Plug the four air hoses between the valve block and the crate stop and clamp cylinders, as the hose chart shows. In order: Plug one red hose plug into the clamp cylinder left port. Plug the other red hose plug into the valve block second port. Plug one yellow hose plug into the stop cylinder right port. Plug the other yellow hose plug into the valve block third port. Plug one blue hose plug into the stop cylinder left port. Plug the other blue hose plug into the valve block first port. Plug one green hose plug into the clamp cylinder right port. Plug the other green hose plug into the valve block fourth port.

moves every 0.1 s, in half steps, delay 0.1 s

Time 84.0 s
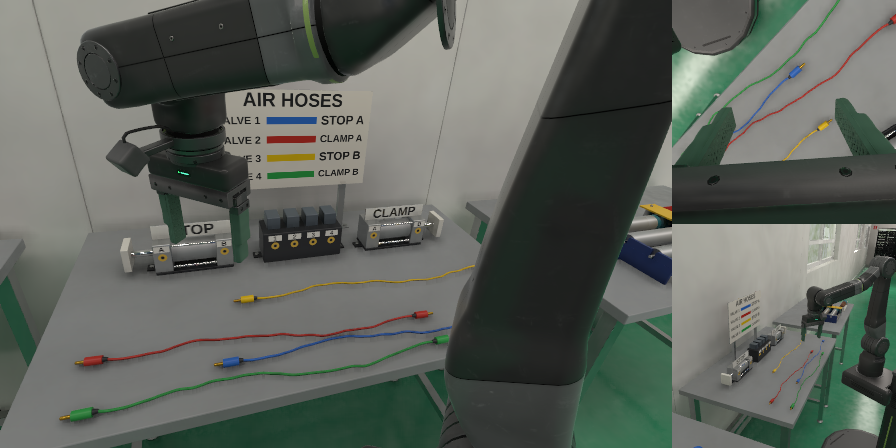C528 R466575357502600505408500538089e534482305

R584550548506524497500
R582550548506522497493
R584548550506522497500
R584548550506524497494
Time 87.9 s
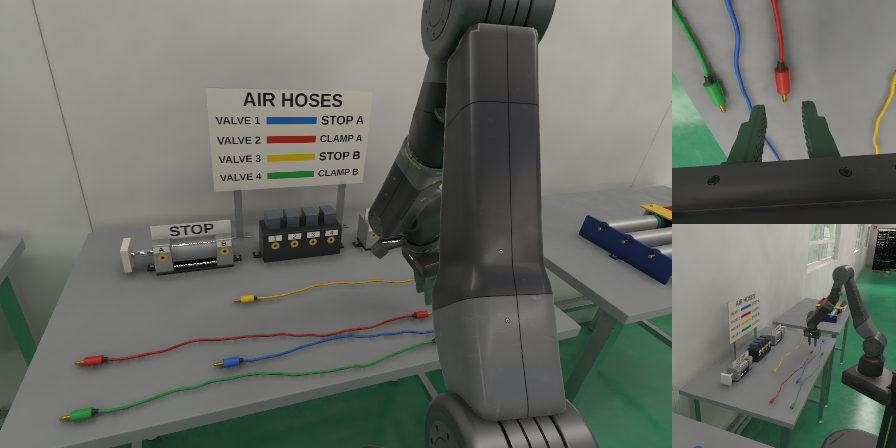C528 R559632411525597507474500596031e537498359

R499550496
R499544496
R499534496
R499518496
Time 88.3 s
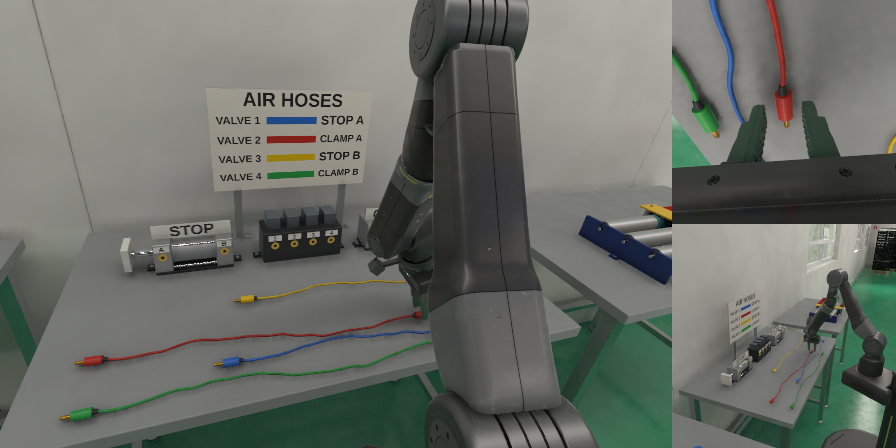C528 R559642411525597507474500596031e536504367

R500504498
hold
R500498498500500500469
hold
hold
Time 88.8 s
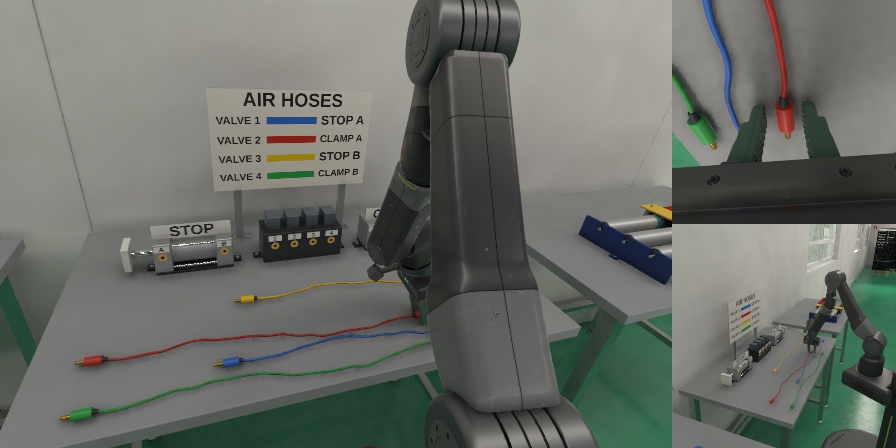C528 R559645411525597507474500596031e536506368

hold
hold
hold
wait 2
R499478504500494500500
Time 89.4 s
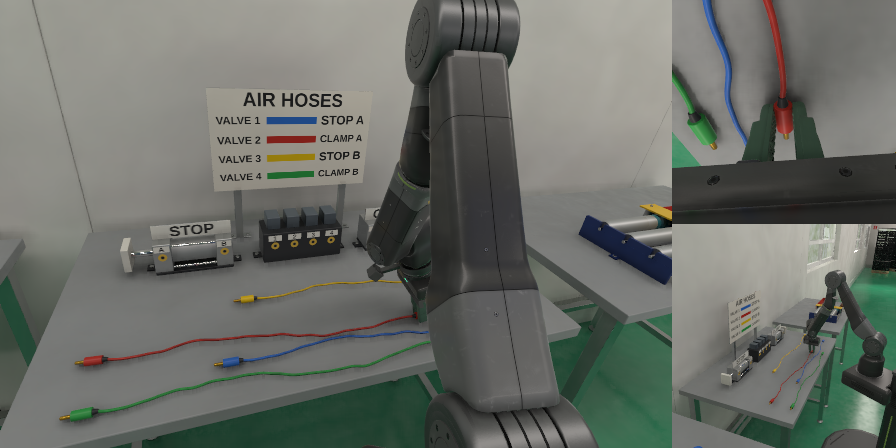C528 R559645411525597507474500596015e536506368

R498454513500488500500
R495432519500482500500
R492420526500476500500
R489426532500470500500
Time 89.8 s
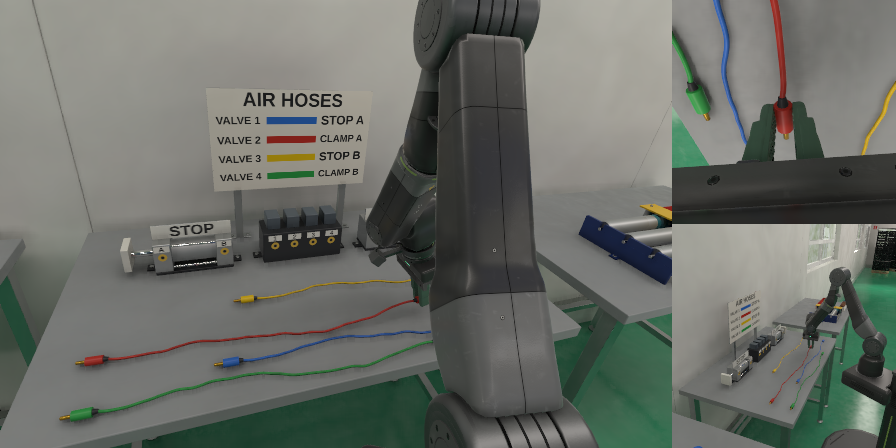C528 R558636414524597509466500594015e537501362

R490446534500468500500
R491470538500466500500
R489488541500464500500
R487498541500464500500
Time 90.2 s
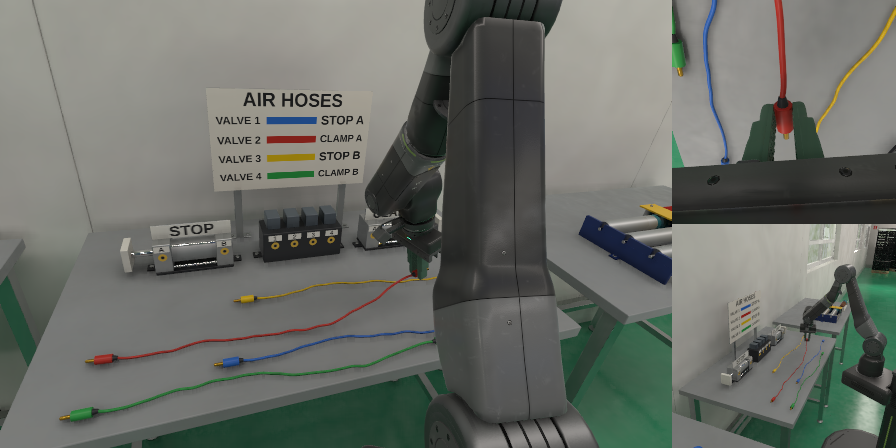C528 R556624422521597514444500583015e537496355

R487500539502464500500
R489498539502464500500
R489496539500464502500
R487498539500464502500
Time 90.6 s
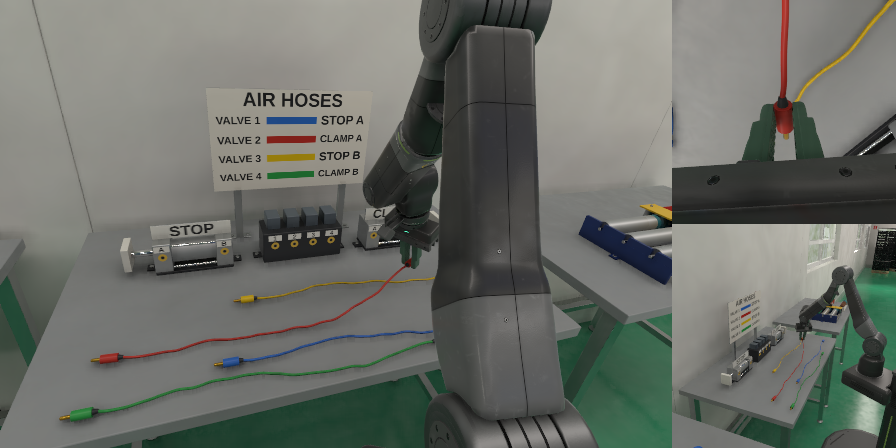C528 R553624431517597520423500564015e537498359

R487500539500462500500
R487498539502462500500
R487498539502464500500
R486498537500464500500
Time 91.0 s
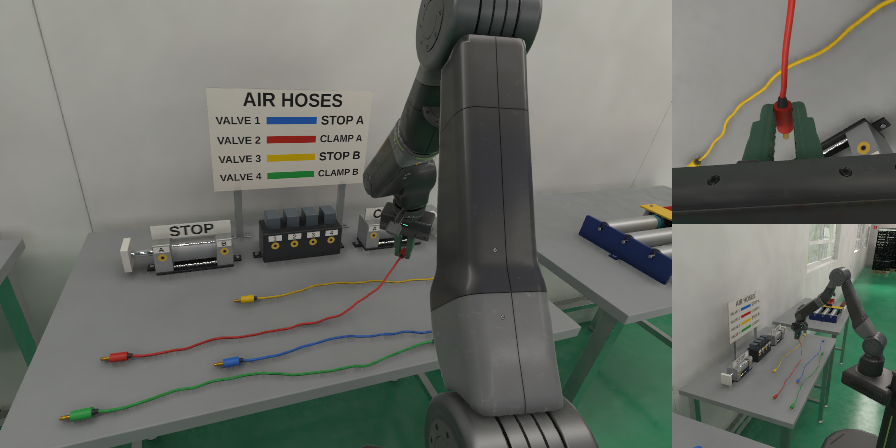C528 R549624442509597524407500536015e537501362

R486498537500464500500
R489498539500464500500
R488498537500464500500
R488498537502462500500
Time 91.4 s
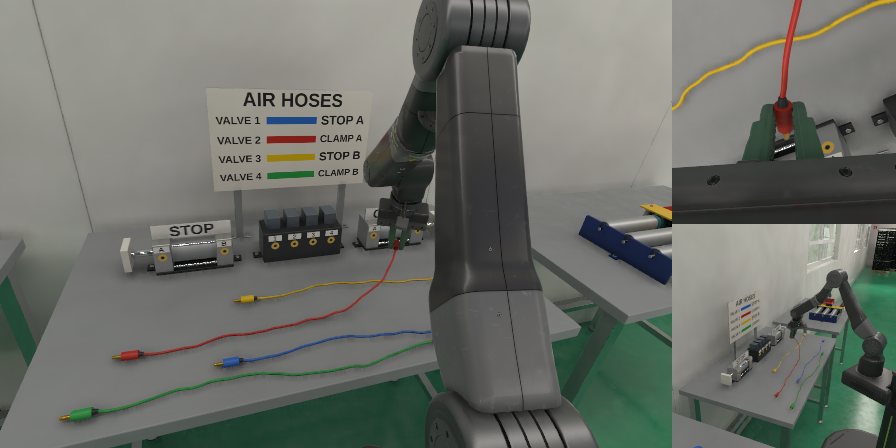C528 R546624450502597526400500509015e538504367

R488500537502462500500
R487508539500466500500
R487518539500468500500
R486534537500474502500
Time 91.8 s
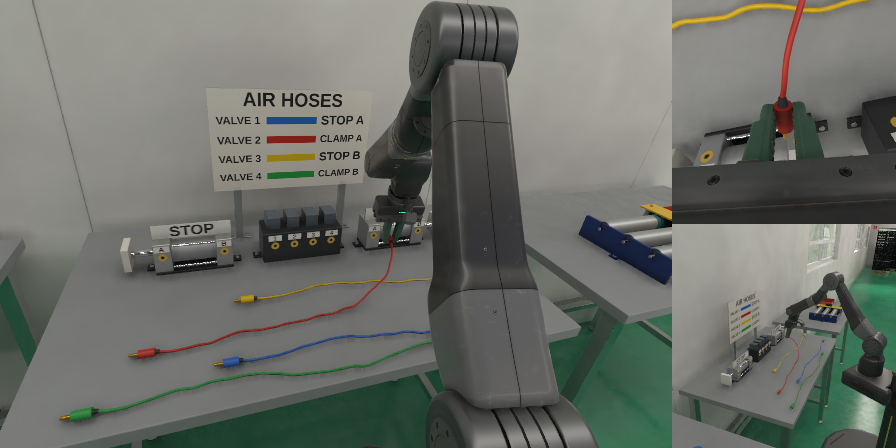C528 R543625459495597525402500482015e538509372

R487544531500480502500
R488536526500488500500
R492520522502494500500
R496508511
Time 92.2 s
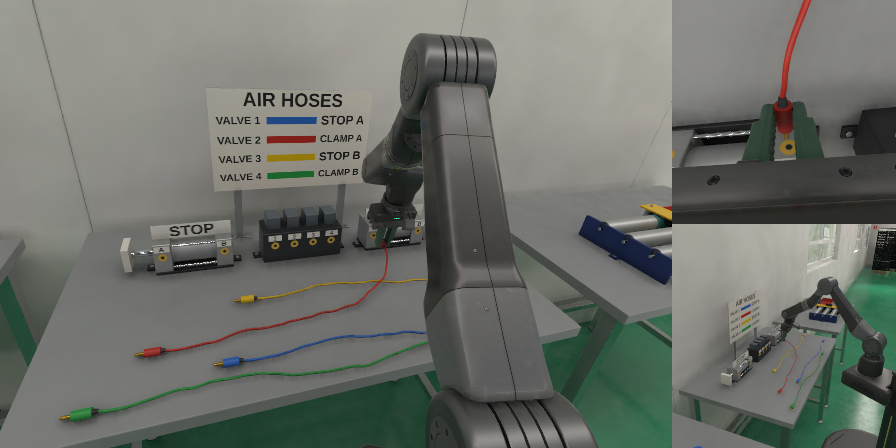C528 R541634467492597524405500469015e538517380

hold
R502496498500500500500
hold
R500498500
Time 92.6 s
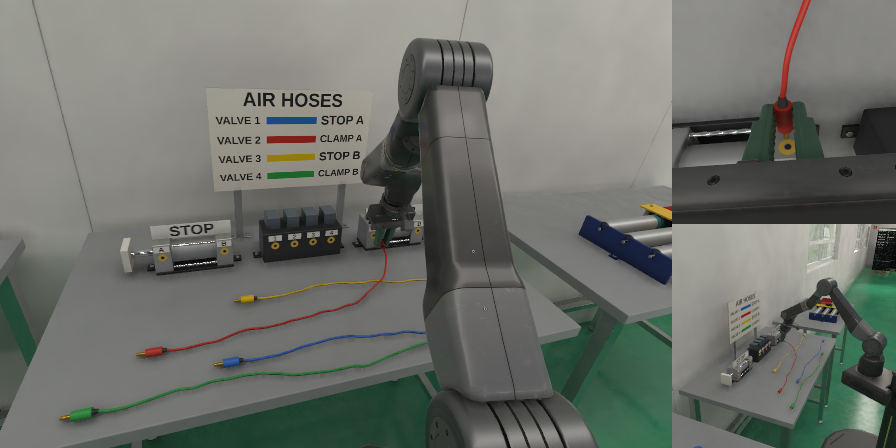C528 R540634467491596525405500468015e537518382

R499498504
R498498511
R496500513
R496500511
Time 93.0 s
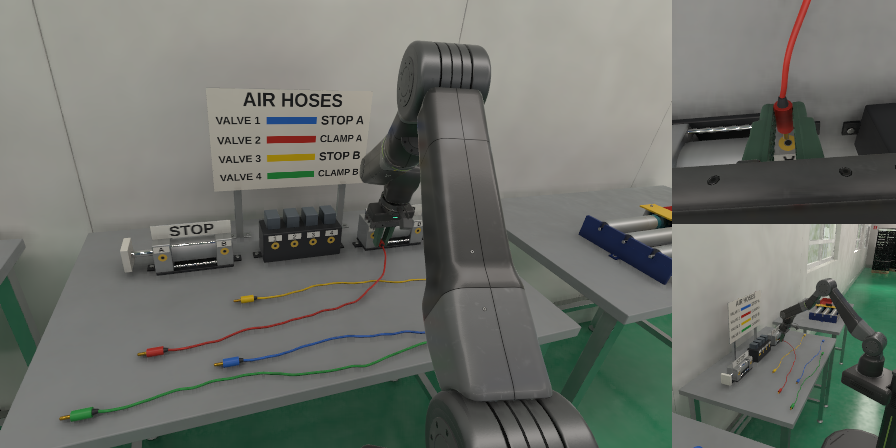C528 R540634469492597525405500468015e537519382

R495498509
R496496511
R497498515
R495498519
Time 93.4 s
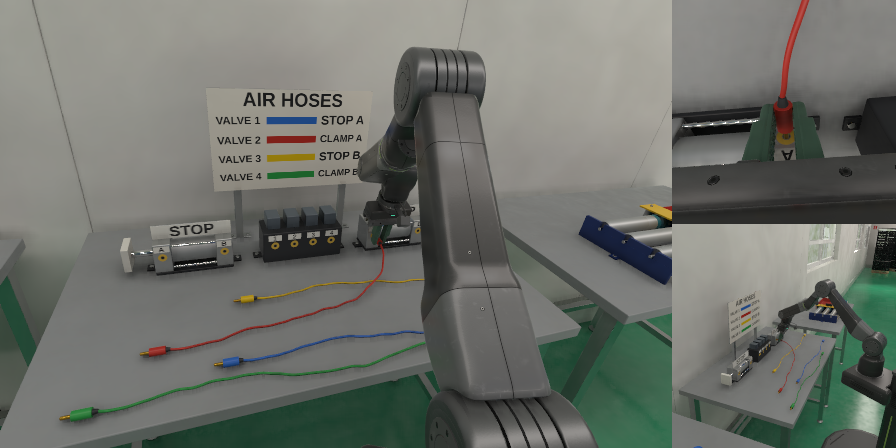C528 R539635472492597524405500468015e536521384

R494496523
R492498524
R494498521
hold
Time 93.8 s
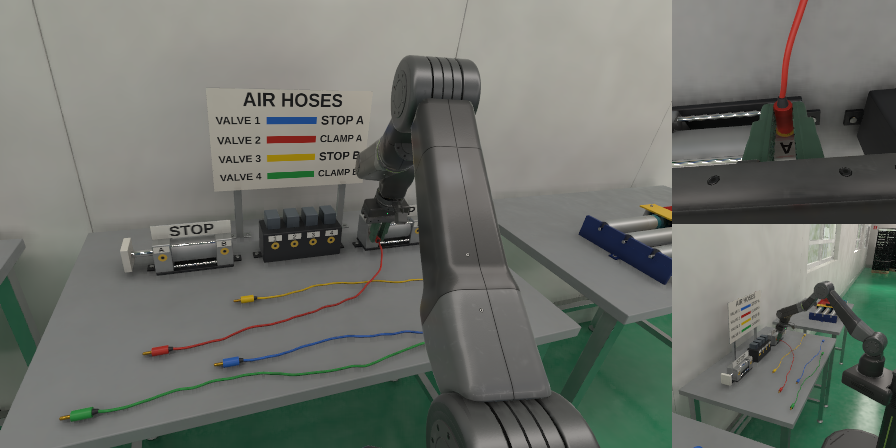C528 R538634475492597523405500468015e536524386

R501498506
R502498500
R503498495
hold
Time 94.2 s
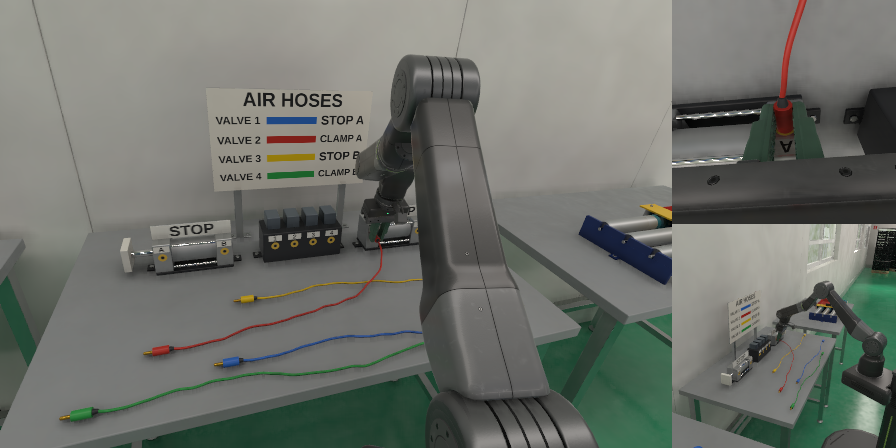C528 R538635475492597524405500468015e536524386

R503496495
hold
hold
R503496495500500500517
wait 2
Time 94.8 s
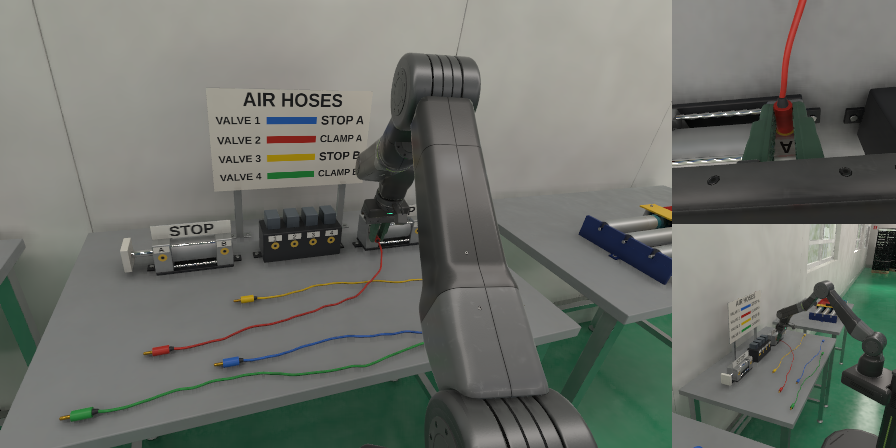C528 R538635475491597525405500468015e536523385

hold
hold
R500500498
R501488496500496500500
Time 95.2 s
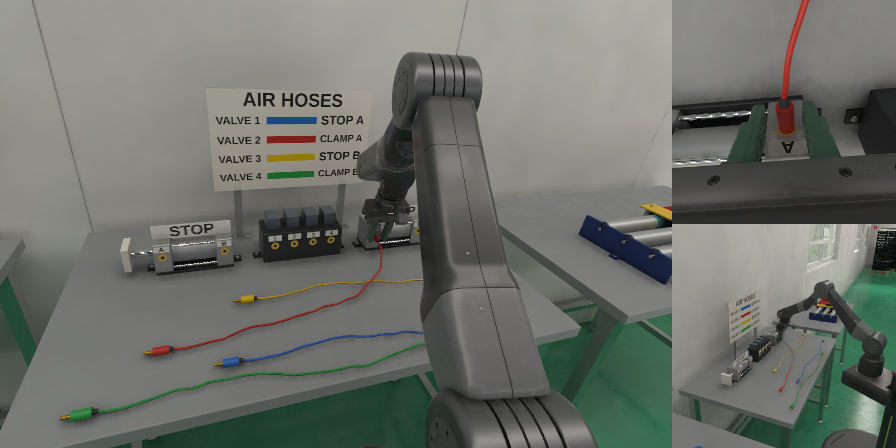C528 R538634474491597525405500468032e536523385

R503466491500492500500
R500450486500486500500
R492444477500480500500
R476452466500478500500
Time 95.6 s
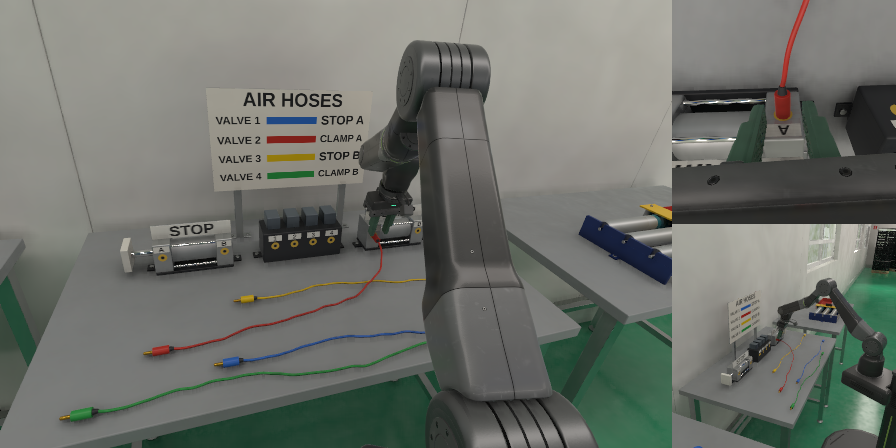C528 R538627472490597524408500460032e537519382

R457472453500476500500
R441488441500472500500
R427496432500470500500
R422498427500470500500
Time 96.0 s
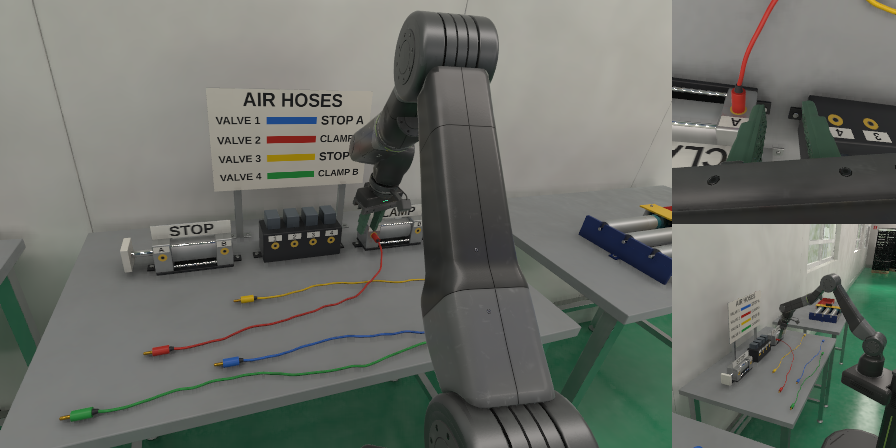C528 R527622462485597521418500443032e534511374

R420500425500468500500
R420500425498468500500
R422500425498468500500
R422500425500468500500
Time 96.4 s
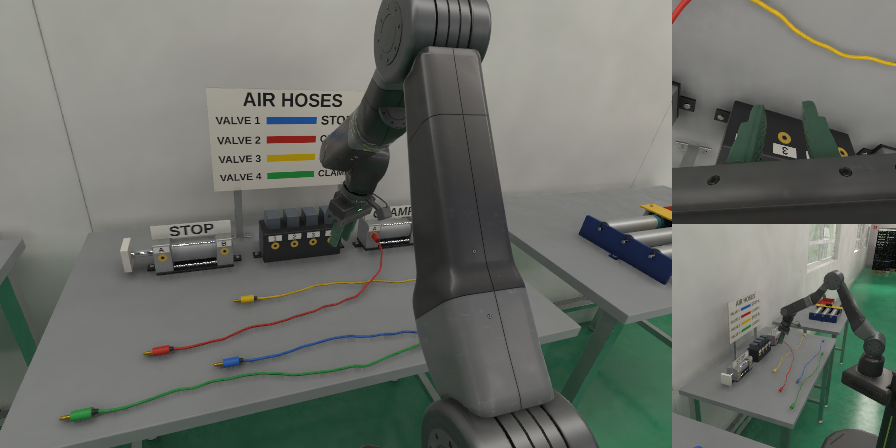C528 R511622447481597518432500427032e527505366

R422500425500470502500
R422500425498470502500
R422500427500468500500
R422500425500468500500
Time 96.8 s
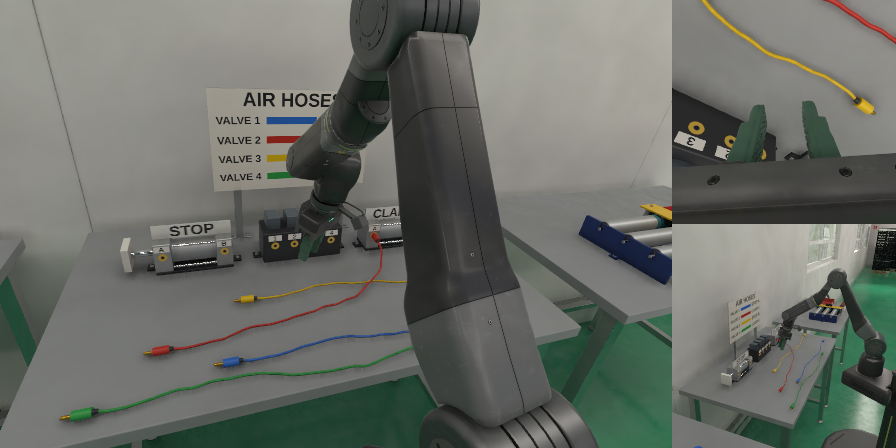C528 R491622429477597512454500411032e520501357

R422500425498468500500
R424498424498468500500
R424500424500468502500
R424500424500468502500
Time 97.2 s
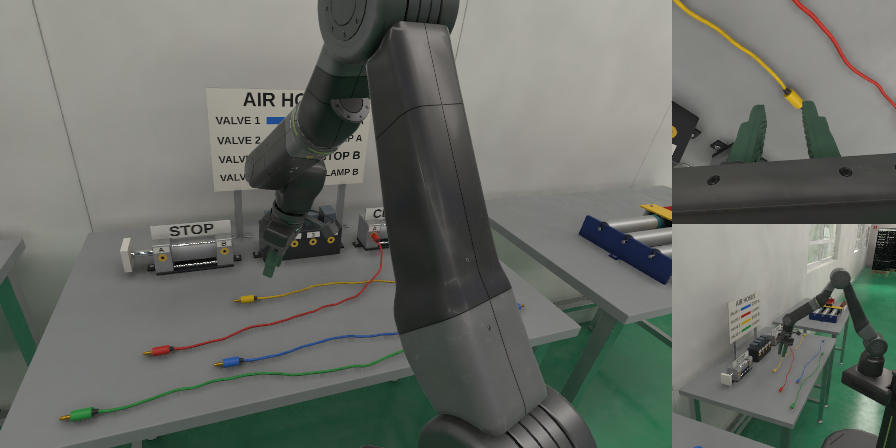C528 R473623413475597506477500403032e513499350

R424500424500468500500
R424500424500470500500
R424502424498470500500
R424506426498468500500
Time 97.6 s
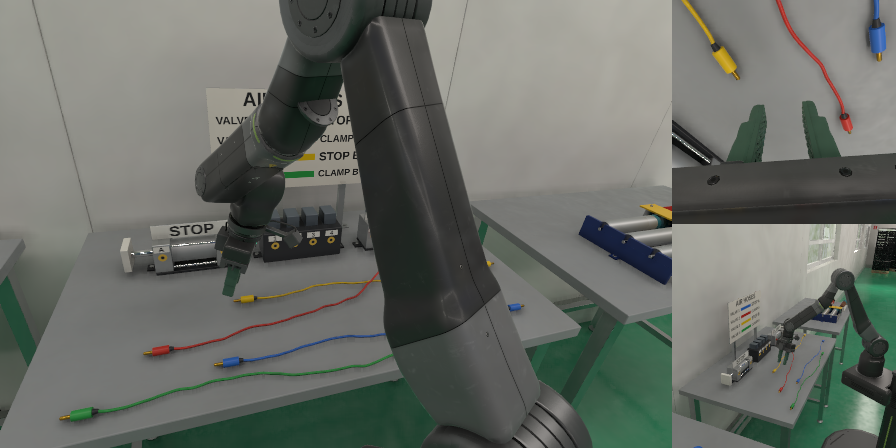C528 R456623396475597500501500400032e505498342

R424512426500468502500
R427520430500468502500
R434526437500470502500
R446526447498476500500
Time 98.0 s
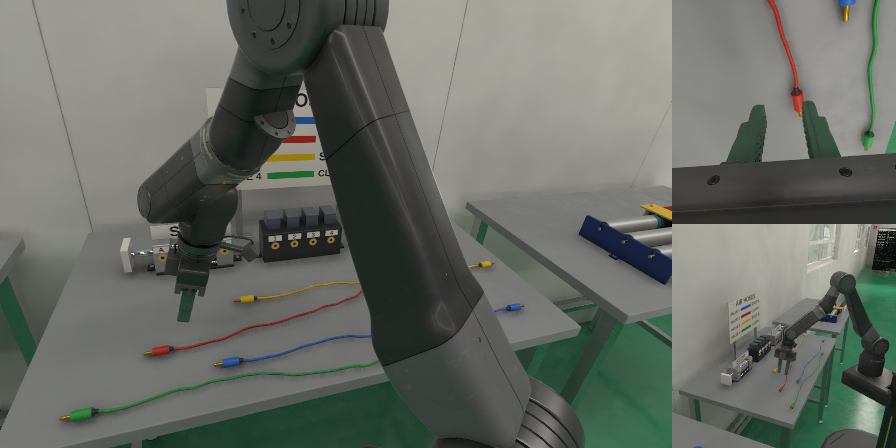C528 R439627381475597494526500403032e496501337

R462520460498484500500
R478512478500490502500
hold
R502498498
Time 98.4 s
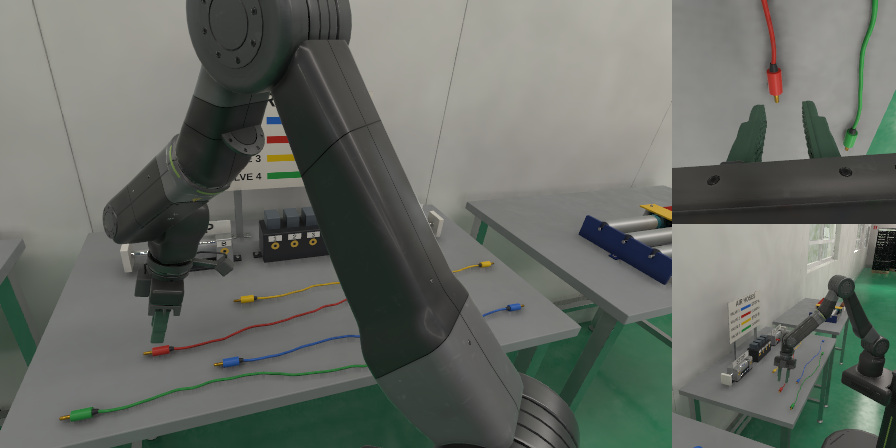C528 R431631374476597491536500407032e489504335

hold
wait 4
R502500502
hold
R502498500
